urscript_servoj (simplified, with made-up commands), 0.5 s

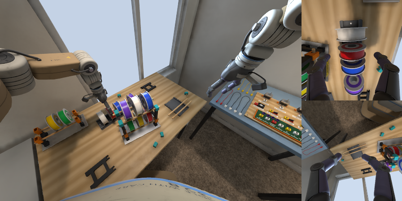R joints 137 33 -121 107 -72 25 53, 417 -272 1106, 17 0 -99, -28 96 -5, 52, tips 0 -34 146, 0 34 147. L joints 97 23 -117 66 -70 15 -3, 483 290 899, 0 1 -100, 72 69 0, 115, tips 0 66 146, 0 -65 147. Torso joints 532. Base. Camera 100 2 1400, 67 2 -74, 3 -100 0
right: servoj([2.3887, 0.5764, -2.1115, 1.8657, -1.2583, 0.4442, 0.9253])
right: rq_move(150)
right: set_thumb([0.000, -0.034, 0.146])
right: set_index([0.000, 0.034, 0.147])
left: servoj([1.6936, 0.4063, -2.0346, 1.1443, -1.2261, 0.2560, -0.0500])
left: rq_move(22)
left: set_thumb([0.000, 0.066, 0.146])
left: set_index([0.000, -0.065, 0.147])
set_torso([0.532])
set_base([0.000, 0.000, 0.0000])

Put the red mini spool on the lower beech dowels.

left: servoj([1.6531, 0.3831, -2.0363, 1.1099, -1.1953, 0.2444, -0.0490])
left: rq_move(21)
left: set_thumb([0.000, 0.067, 0.146])
left: set_index([0.000, -0.066, 0.147])
set_base([0.000, 0.000, -0.0004])
